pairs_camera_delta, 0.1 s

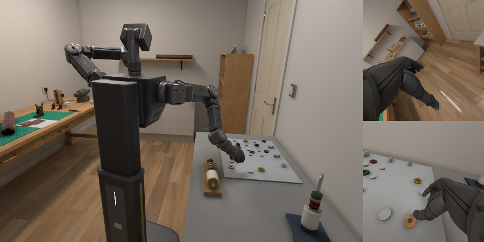R 305 213 1134, 19 73 65, 90 13 -41, 27, tips 13 12 104, 13 66 105, 5 37 62, -8 34 56, -18 33 50. L -326 -293 1481, -2 95 31, -38 28 -88, 81, tips 13 10 103, 18 -89 104, 3 -89 105, -11 -90 102, -24 -88 86. Base. Camera 626, 2 -95 -31

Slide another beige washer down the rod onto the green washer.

R: position x=-24 y=+17 z=+28 rotation rx=+0.1 ry=-3.3 rz=-1.1 grip=-1 thumb thumb_x=+0 thumb_y=+0 thumb_z=+0 index index_x=+0 index_y=+0 index_z=+0 middle middle_x=+0 middle_y=+0 middle_z=-1 ring ring_x=+0 ring_y=+0 ring_z=+0 little little_x=+0 little_y=+0 little_z=-1 | L: position x=+0 y=+0 z=+0 rotation rx=+0.0 ry=+0.0 rz=-0.1 | base forward=+0 left=+0 turn_left=+0.0
